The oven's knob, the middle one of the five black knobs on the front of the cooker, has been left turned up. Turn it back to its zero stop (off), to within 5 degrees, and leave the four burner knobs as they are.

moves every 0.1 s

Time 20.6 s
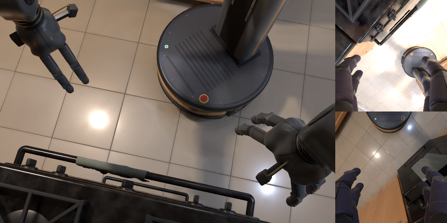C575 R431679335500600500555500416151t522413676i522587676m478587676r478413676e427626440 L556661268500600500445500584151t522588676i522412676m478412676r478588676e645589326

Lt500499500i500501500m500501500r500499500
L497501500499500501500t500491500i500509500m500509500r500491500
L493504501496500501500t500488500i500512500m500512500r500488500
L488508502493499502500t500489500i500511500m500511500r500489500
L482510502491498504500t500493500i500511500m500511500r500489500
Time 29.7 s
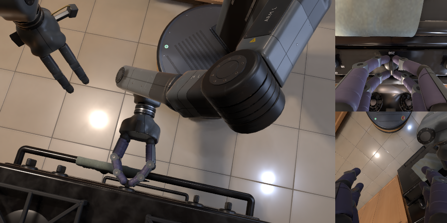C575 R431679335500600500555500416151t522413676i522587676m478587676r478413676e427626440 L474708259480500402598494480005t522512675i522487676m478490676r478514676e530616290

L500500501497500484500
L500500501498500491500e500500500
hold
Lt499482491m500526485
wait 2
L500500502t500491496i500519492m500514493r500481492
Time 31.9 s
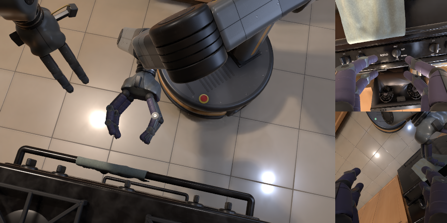C575 R431679335500600500555500416151t522413676i522587676m478587676r478413676e427626440 L474708290480500402596483480069t522544676i522456676m478455676r478545676e509614310

hold
hold
hold
hold
hold
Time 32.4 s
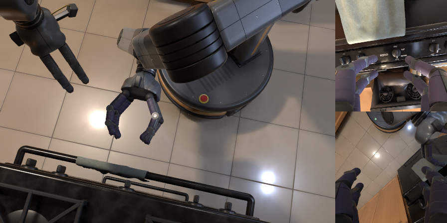C575 R431679335500600500555500416151t522413676i522587676m478587676r478413676e427626440 L474708290480500402596483480069t522544676i522456676m478455676r478545676e509614310

hold
hold
hold
hold
hold
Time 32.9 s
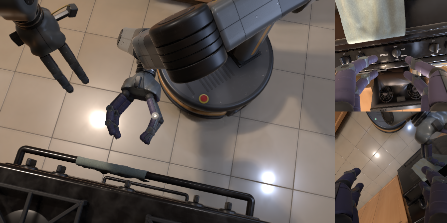C575 R431679335500600500555500416151t522413676i522587676m478587676r478413676e427626440 L474708290480500402596483480069t522544676i522456676m478455676r478545676e509614310

done
